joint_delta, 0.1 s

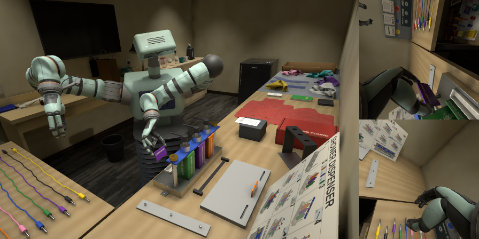R joints 121 92 -83 99 119 -84 55, 575 -329 278, 0 0 -100, 100 9 0, 36, tips 13 15 104, 20 63 106, 5 64 105. L joints 130 31 -100 110 82 -89 85, 527 -42 134, 45 45 -77, -70 71 0, 37, tips 12 -5 105, 13 -72 106, 5 -38 53. Torso joints 147. Base. Camera 1208 -62 544, -91 14 -40, 18 98 -6

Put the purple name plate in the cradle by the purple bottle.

R509503502514500490516499t500500500i499499499m500500500 L505510500518500495512485t500486499i501514499m500500500 B482517498
